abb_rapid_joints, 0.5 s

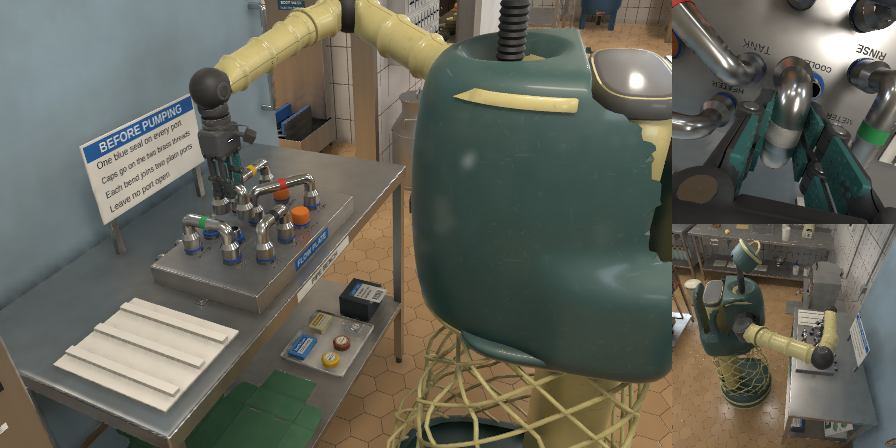R joints 109 42 73 116 101 81 81, 647 -111 169, -1 0 -100, 18 98 -1, 27. Torso joints 629. Base. Camera 51 925 750, 27 -81 -51, -96 -28 -6
MoveAbsJ [109.3,42.3,72.7,116.3,101.4,80.6,81.4], vmax, fine, tool0;
g_MoveTo 27.0;
Set_torso [629.1];
Set_base [0.0,0.0,0.0];

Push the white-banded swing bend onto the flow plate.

MoveAbsJ [109.0,42.4,72.3,116.4,100.8,80.1,81.3], vmax, fine, tool0;
g_MoveTo 16.0;
